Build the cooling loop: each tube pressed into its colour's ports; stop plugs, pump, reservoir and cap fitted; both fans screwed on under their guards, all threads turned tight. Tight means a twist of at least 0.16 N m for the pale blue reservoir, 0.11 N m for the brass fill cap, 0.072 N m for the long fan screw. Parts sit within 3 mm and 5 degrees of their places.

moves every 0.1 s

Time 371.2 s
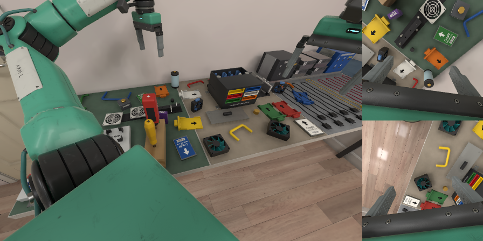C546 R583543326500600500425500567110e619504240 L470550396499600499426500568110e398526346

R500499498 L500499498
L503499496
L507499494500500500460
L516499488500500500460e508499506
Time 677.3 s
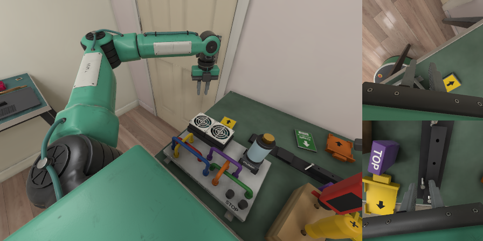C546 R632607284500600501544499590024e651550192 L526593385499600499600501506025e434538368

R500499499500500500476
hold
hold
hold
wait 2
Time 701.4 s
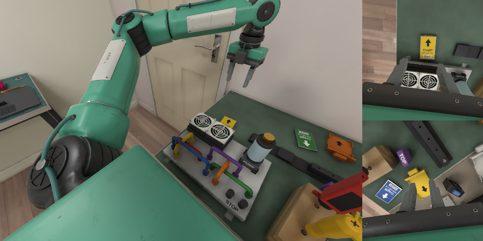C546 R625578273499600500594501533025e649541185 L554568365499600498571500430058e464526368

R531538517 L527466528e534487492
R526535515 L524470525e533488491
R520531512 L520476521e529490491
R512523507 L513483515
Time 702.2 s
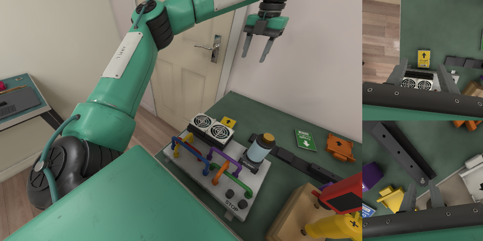C546 R640601282499600500594501533025e650549189 L569551380499600499571500430058e480520364

hold
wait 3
R500498499
hold
hold
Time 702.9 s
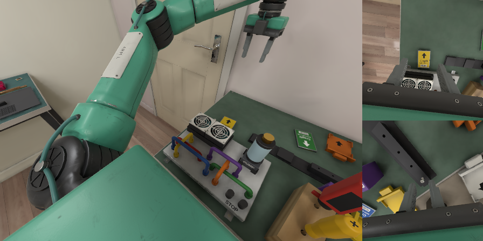C546 R641600282499600500594500533025e650549189 L569551380500600500571500430058e480520363

hold
R499504499
R498509499
R499512499
R499511499
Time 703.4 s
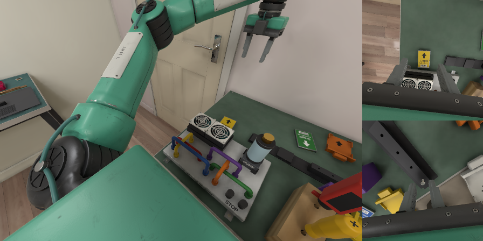C546 R640604282499600500594501533025e650550189 L569551380500600500571500430058e480520364

R499509499
R499506500
hold
R499500500
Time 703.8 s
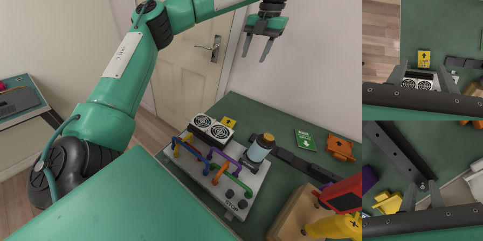C546 R640607282499600500594501533025e650552189 L569551380500600500571500430058e480520364

R499499499500500500475
hold
hold
hold
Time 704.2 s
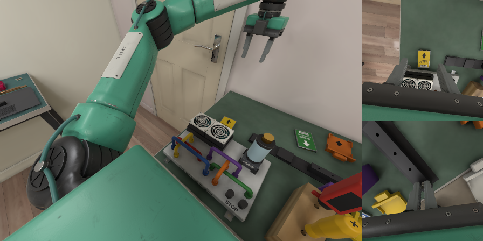C546 R640607282499600500594501533007e651552188 L569551380500600500571500430058e480520364

R499499500
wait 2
R499493499
R499486499e499491502
R499478500
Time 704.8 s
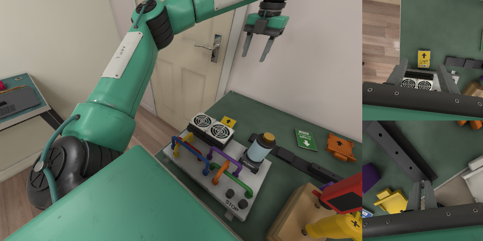C546 R640602282499600500594501533007e650549188 L569550380499600500571500430058e480519363

R498473501
R489474505
R479479510500499500500
R468480518500498500500
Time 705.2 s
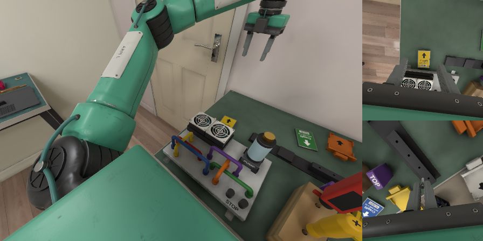C546 R635592285499600501594501534007e650544191 L569550380499600500571500430058e480519363

R460480523500498500500
R455482525500498500500
R454483525500497500500
R453484525500497500500e491486541
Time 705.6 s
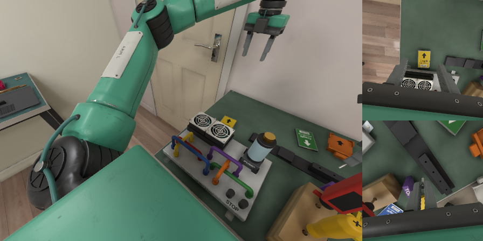C546 R618586294499600500593500537007e648540206 L569550380499600500571500430058e481519363

R453485525500498500500
R453487525500498500500
R453488525500497501500
R454488525
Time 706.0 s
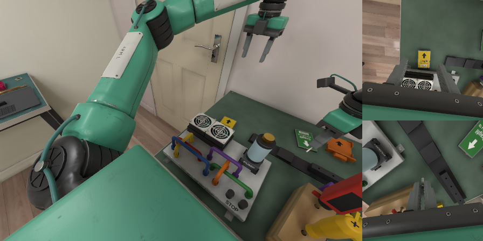C546 R596581306499600500591501541007e642535223 L569551380500600499571500430058e480520363

R453490525501498500500
R453492525501497500500
R453493525500497500500e475491540
R453495526500497500500e472491540
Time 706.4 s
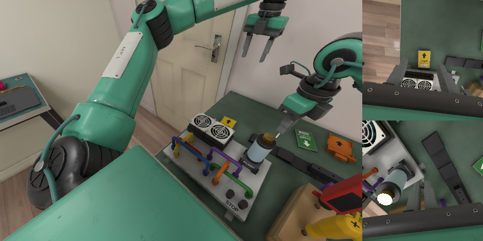C546 R576578317499600499590501544007e633531240 L569551380500600499571500430058e480520363

R452497526
R453501525501498501500
R455506524501497501500
R462514520
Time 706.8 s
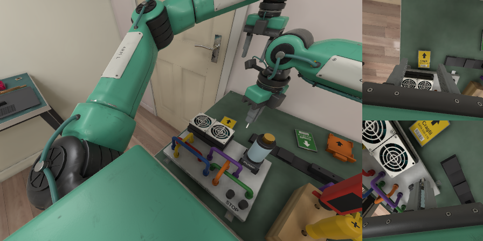C546 R558579327499600500588501547007e620530256 L569551380500600499571500430058e481520363

R472519515500498500500
R485517508
R494513502501500500500
R499507498
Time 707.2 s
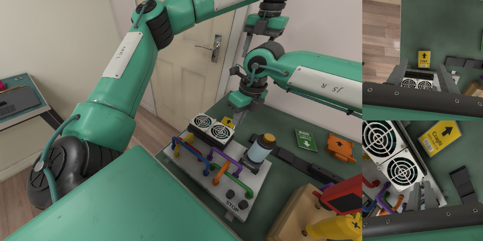C546 R550586331499600499588501548007e614534263 L569551380500600499571500430058e481520363

hold
hold
hold
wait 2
R501499498
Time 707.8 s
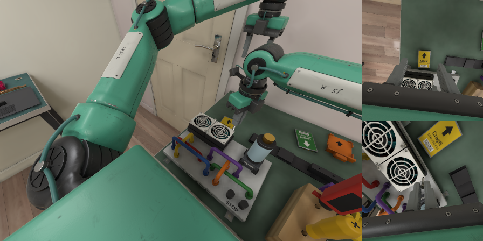C546 R550587331499600500588501548007e614534263 L569551380500600499571500430058e481520363

hold
hold
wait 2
R500501498
R500503498
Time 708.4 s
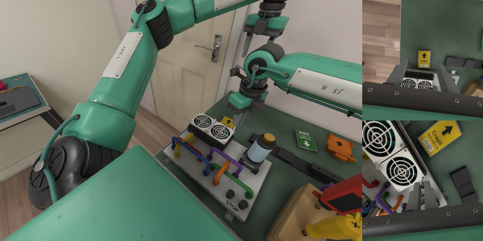C546 R550587331499600500588501548007e614534263 L569551380500600499571500430058e481520363

R501503499
R500502499
R500502499
R500503498
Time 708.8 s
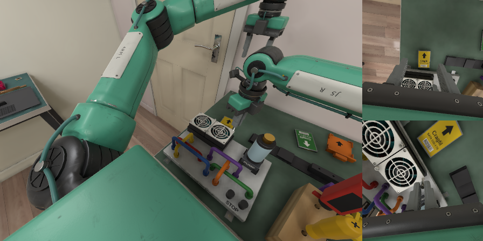C546 R550588331499600500588501548007e614535263 L569551380500600499571500430058e481520363

R500504498
R500505498
R500505499
R500504499
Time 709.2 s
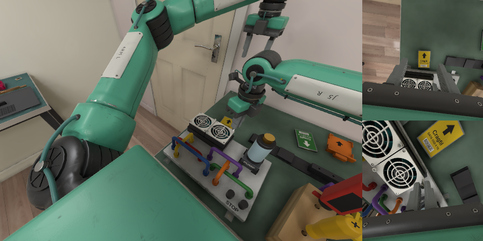C546 R551591331499600500588501548007e615536263 L569551380500600499571500430058e481520363

R500504499
R500504498
R500504498
R500504499
